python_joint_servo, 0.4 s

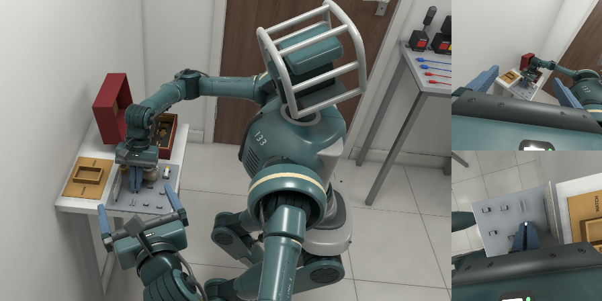R joints 78 12 -73 91 -97 86 -16, 444 72 28, 1 34 -94, 100 4 2, 4. L joints 11 73 43 98 -39 84 -27, 351 383 347, 46 -88 -13, -88 -47 10, 110. Torso joints 251. Base. Camera 204 858 946, 0 -73 -68, -99 -9 9
right.servo_j([1.368, 0.211, -1.266, 1.588, -1.693, 1.494, -0.285])
right.gripper.move(0.004)
left.servo_j([0.198, 1.276, 0.745, 1.717, -0.683, 1.462, -0.472])
left.gripper.move(0.110)
torso.move(0.251)
base.move(0.000, 0.000, 0.000)

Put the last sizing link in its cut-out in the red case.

right.servo_j([1.389, 0.207, -1.253, 1.588, -1.676, 1.511, -0.278])
left.servo_j([0.197, 1.275, 0.746, 1.717, -0.683, 1.463, -0.472])
